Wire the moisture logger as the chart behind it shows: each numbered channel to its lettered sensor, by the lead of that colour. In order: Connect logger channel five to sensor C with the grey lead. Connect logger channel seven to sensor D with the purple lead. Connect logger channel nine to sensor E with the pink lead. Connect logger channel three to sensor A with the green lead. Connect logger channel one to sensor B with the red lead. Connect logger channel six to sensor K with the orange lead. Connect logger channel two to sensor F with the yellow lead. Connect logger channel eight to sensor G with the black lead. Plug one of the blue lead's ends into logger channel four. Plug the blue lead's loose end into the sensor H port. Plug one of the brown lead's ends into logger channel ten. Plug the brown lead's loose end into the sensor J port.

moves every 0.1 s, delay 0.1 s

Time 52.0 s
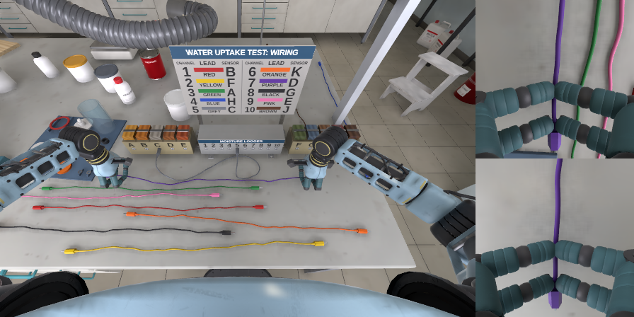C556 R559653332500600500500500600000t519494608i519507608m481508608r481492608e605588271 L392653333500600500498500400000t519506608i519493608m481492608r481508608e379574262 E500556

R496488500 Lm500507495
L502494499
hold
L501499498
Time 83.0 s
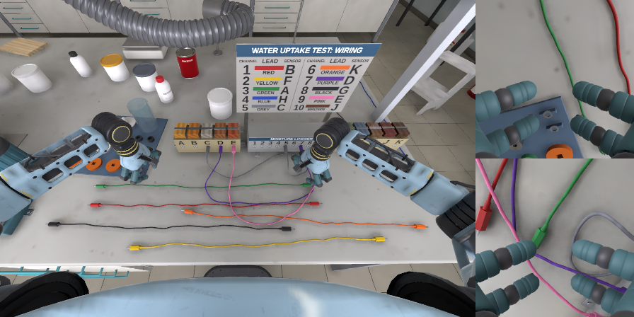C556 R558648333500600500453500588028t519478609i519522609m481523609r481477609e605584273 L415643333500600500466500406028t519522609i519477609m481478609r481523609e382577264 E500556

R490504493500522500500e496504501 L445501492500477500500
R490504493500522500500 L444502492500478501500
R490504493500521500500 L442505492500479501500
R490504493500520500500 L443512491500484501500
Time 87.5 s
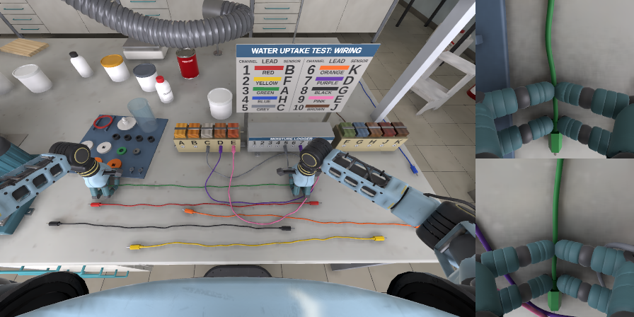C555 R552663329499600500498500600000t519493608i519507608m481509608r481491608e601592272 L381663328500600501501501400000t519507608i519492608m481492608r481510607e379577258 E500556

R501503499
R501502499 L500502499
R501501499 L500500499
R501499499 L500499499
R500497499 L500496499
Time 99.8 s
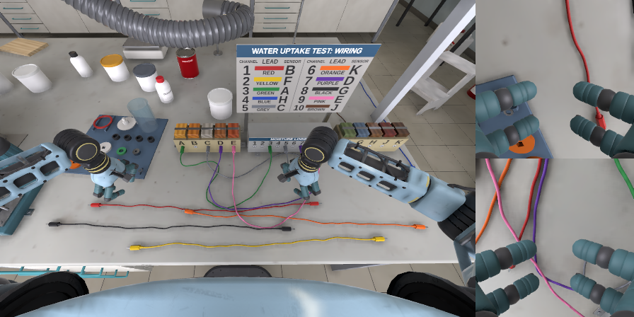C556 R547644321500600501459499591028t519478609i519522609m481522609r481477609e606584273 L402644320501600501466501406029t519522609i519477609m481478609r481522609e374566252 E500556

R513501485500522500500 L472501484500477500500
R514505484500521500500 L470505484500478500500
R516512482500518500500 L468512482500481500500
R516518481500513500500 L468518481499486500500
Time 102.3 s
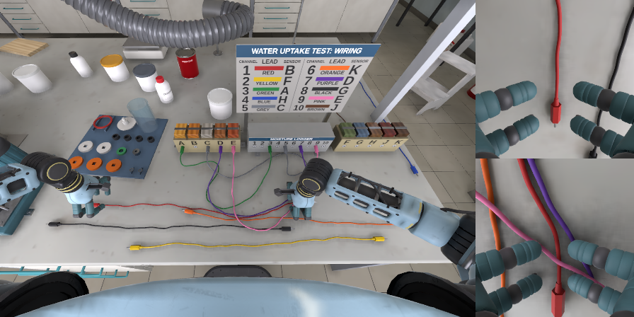C556 R547662311500600500497500600020t519482608i519519608m481520610r481480609e606590265 L384652310500600500500500400029t519522609i519477609m481478609r481522609e371557246 E500556

R490487497
R503478499t500496500i500504500m500503499r500497500e507490503
R520475500t500498499i500503499m500502499
R532477500
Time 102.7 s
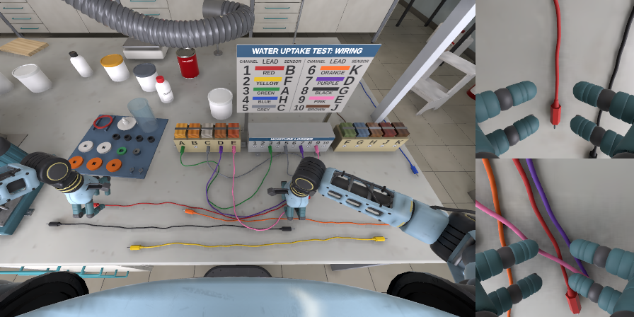C556 R543659310500600500497500600026t519479610i519521610m481521610r481480609e605591267 L384652310501600500500500400029t519522609i519477609m481478609r481522609e372556246 E500556

R535482499
R530486499
R520491499
hold
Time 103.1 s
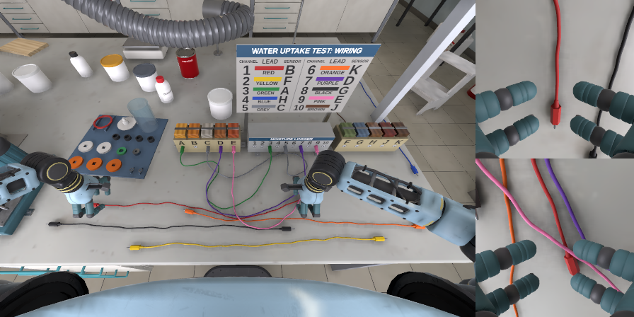C556 R553652311499600500497500600029t519477609i519523609m481523609r481477609e612583263 L384652310501600500500500400029t519522609i519477609m481478609r481522609e371556246 E500556

hold
hold
hold
R499500500500497500500 L499499499
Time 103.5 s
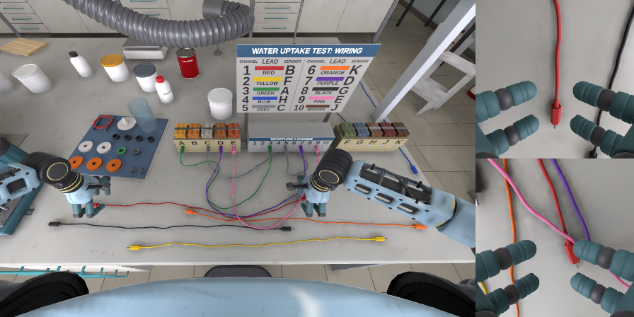C556 R555651311500600500497500600029t519478609i519523609m481523609r481477609e613582263 L384652310501600500500500400029t519522609i519477609m481478609r481522609e371557246 E500556

R496500501500493500500 L498499498
R493500503500487500500 L497499498500501501500
R491500504500484500500 L496499498
R490500504500482500500 L496499498500502501500
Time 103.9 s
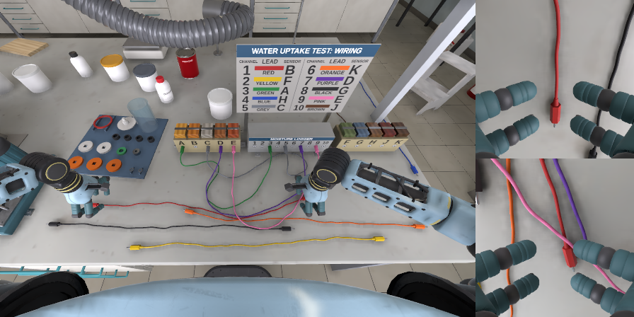C556 R554652312500600500488500599029t519478609i519523609m481523609r481477609e612583264 L383652310500600500500500400029t519522609i519477609m481478609r481522609e371556246 E500556

R490500504500482500500 L496499498
R492500503500484500500 L497499498
R494500502500488500500 L498499498501501500500
R497500501500492500500
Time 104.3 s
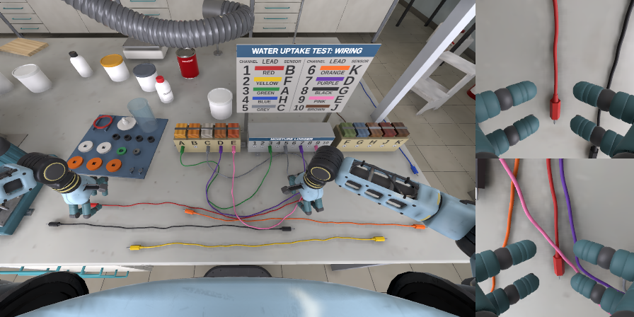C556 R550652313500600499468501595029t519478609i519523609m481523609r481477609e610584267 L382652309500600500498500400029t519522609i519477609m481478609r481522609e371556245 E500556

hold
L500500499
hold
hold
hold
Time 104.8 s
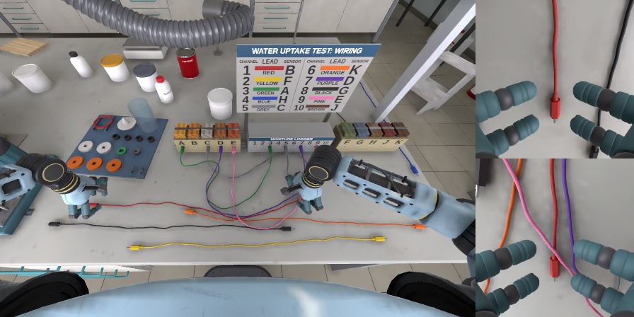C556 R550652313500600499465501594029t519478609i519523609m481523609r481477609e610585267 L381652309500600501497501400029t519522609i519477609m481478609r481522609e371555245 E500556

R504502500499500504500t500501499i500498499m500498499r500502499
R507504501498500508500t500503499i500495498m500495498r500505498
R510506502497500512500t500501500i500498500m500498499r500502499
R510507502496500513500t500503499i500496498m500495498r500505498
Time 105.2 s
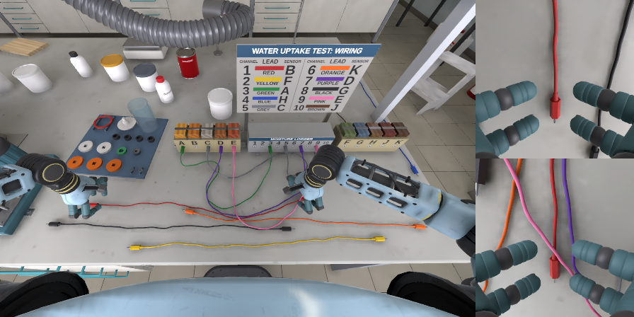C556 R551653314495600498465500594025t519479608i519521608m481520608r481480608e611584266 L382652309500600501497501400029t519522609i519477609m481478609r481522609e371555245 E500556

R510507502496500514500t500500501i500501501m500501501r500499501
R508508502495500514500
R506508501496500513500
R504509501496500511500i500501501
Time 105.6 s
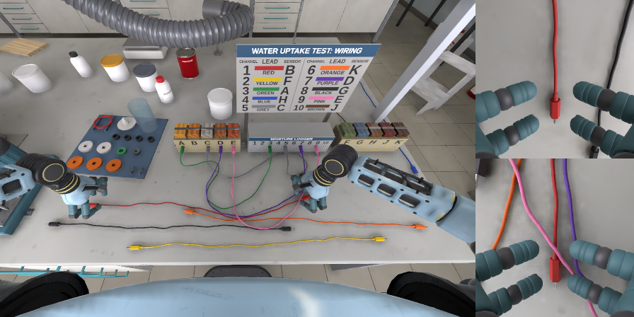C556 R553655314480598493465500594024t519480609i519520608m481520609r481480608e613582263 L381652309500600501497501400029t519522609i519477609m481478609r481522609e371555245 E500556

R502509500
R501508499499500504500
R501507499
R500507499
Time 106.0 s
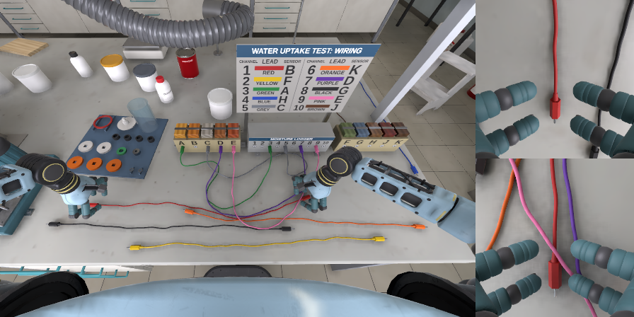C556 R553658315473596490465500594025t519479609i519521609m481521609r481480609e613582262 L381652309500600501497501400029t519522609i519477609m481478609r481522609e371555245 E500556

R501507499
R500507499
hold
R500503499
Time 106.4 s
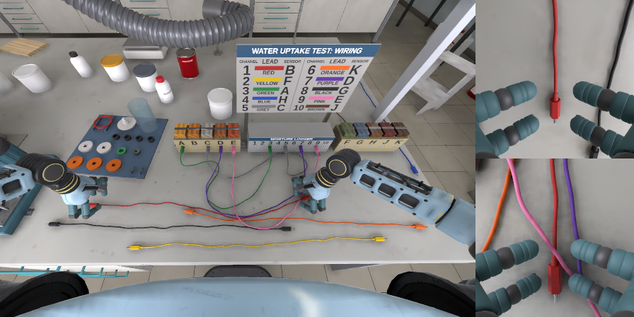C556 R553660315472596490465500594025t519479609i519521609m481521609r481480609e613583262 L381652309500600501497501400029t519522609i519477609m481478609r481522609e371555245 E500556

hold
Rt500505500i500495500m500495500r500505500
hold
Rt500505500i500495500
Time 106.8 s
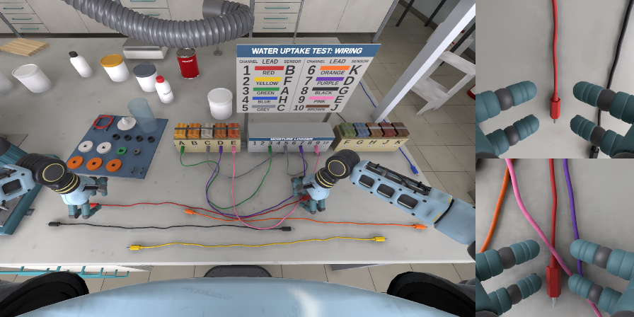C556 R553661315473596490465500594019t519483609i519518609m481518609r481482609e613584262 L381652309500600501497501400029t519522609i519477609m481478609r481522609e371555245 E500556

Rt500505500i500495500m500495500r500505500
Rt500505500i500495500m500495500r500505500
Rt500505500i500495500r500505500
Rt500505500i500495500m500495500r500505500
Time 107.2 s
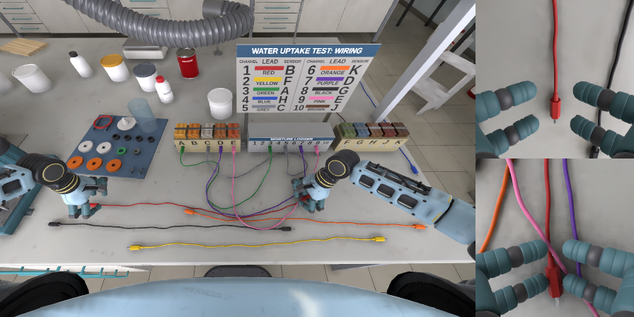C556 R553661315473596490465500594009t519488609i519513609m481514609r481487609e613584262 L381652309500600501497501400029t519522609i519477609m481478609r481522609e371555245 E500556

Rt500505500i500495500m500495500r500502500
Rt500505500i500495500m500501500r500499500
Rt500505500i500495500m500501500
Rt500505500i500495500
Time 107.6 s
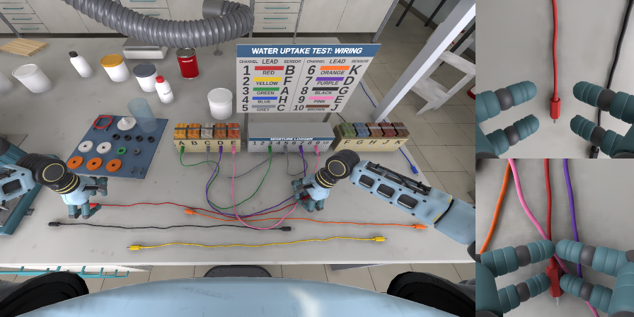C556 R553661315473596490465500594000t519493609i519508609m481513609r481488610e612584262 L381652309500600501497501400029t519522609i519477609m481478609r481522609e371555245 E500556

R501499499t500505500i500495500
R500497500t500505499i500494499
R498495506
R495493513t500503498i500495498
R491494521t500504496i500495495m500497498r500503498
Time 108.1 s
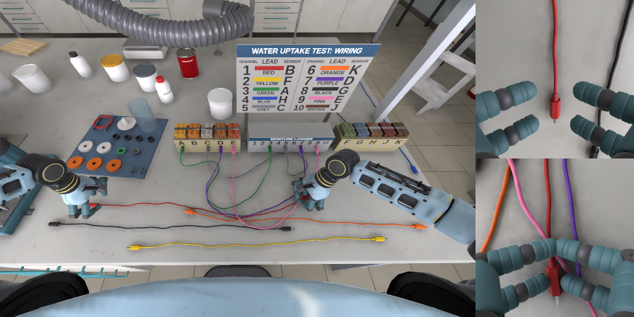C556 R553660315473596490465500594000t519496611i519507612m481513609r481487609e612584262 L381652309500600501497501400029t519522609i519477609m481478609r481522609e371555245 E500556

R489496526t500506495i500492493m500494496r500506496
R490501524t500508493i500489490m500491494r500509494
R492505519t500506495i500491493m500495497r500505497
R495505511t500500497i500497495m500501500r500499500
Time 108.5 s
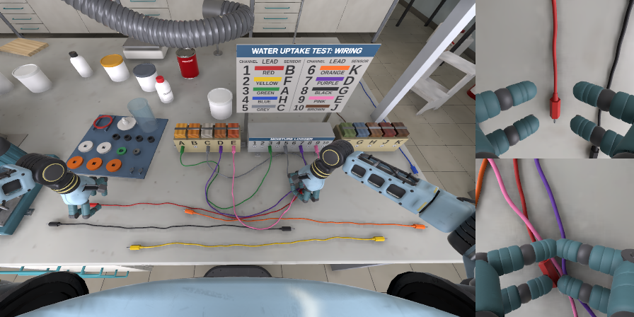C556 R550659323472596490465500594000t519496610i519507611m481509606r481492606e608586268 L381652309500600501497501400029t519522609i519477609m481478609r481522609e371555245 E500556

Rt500490499i500506498m500509503r500490504
Rt500484499i500513499m500513504r500486505
Ri500513500r500486506
Rt500491500r500485506
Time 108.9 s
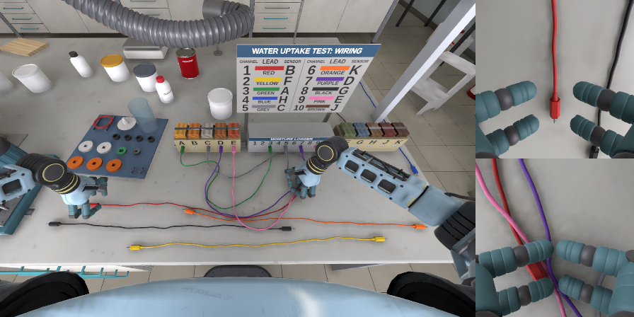C556 R549660326473596490465500594006t519488609i519511609m481513607r481490604e606588270 L382652309500600501497501400029t519522609i519477609m481478609r481522609e371555245 E500556

R501503498r500486507
Rm500502500r500486507
R502503497500501500500t500498500i500503500m500503500r500485507
R502501497501501497500t500498500r500484507
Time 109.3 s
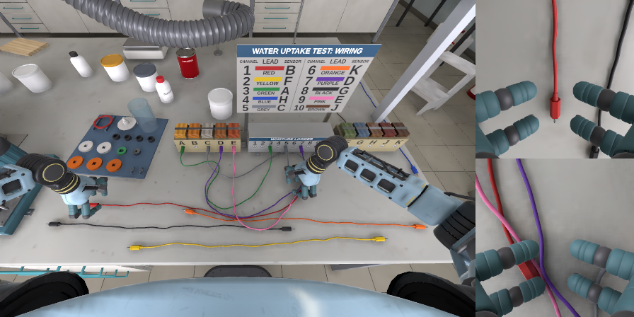C556 R549659326473596490465500593024t519480609i519520609m481520609r481483605e606588270 L382652309500600501497501400029t519522609i519477609m481478609r481522609e371555245 E500556

R502499497503501493500r500484507
R502494499505500490500r500497502
R501490499505500487500r500503499
R500489499505500487500r500505497
